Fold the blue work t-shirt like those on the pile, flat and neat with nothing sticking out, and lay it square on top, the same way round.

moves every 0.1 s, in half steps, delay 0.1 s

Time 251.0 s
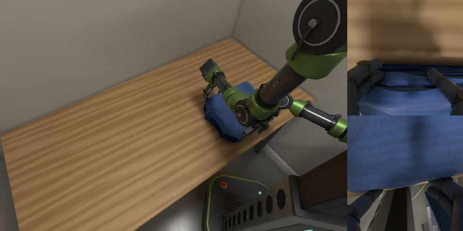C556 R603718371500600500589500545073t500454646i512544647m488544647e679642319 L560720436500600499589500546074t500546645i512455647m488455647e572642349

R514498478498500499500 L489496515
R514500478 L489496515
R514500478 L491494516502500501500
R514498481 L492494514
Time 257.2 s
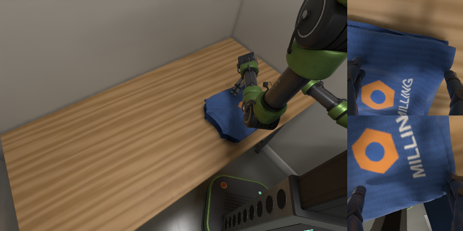C556 R621710404496600506594501534126t500424646i512574647m488574647e677641329 L602710441500600500582500557126t500575645i512426647m488426646e578642345

R502512497 L501512496
R502514497 L500512497
R501514498 L500512497
R500514497 L501512498
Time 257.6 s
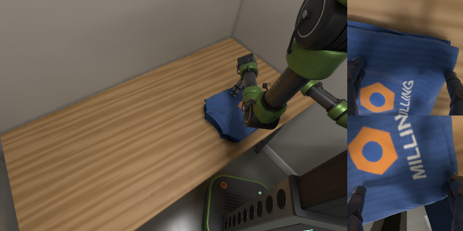C556 R621712404496600506594501534126t500424646i512574647m488574647e677641330 L602712441500600500583500556126t500575645i512426647m488426646e578642346

R500514497 L501514498
R500514497 L501514498
R501514498 L501514498
R501514498 L501512498
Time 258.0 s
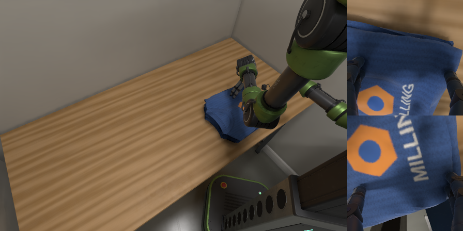C556 R621714404497600506594501534126t500424646i512574647m488574647e677641330 L602714441500600500583500556126t500575645i512426647m488426646e578642346

R501512498 L501512498
R500510497 L501510498
R500508497 L500508497
R500508497 L500508497
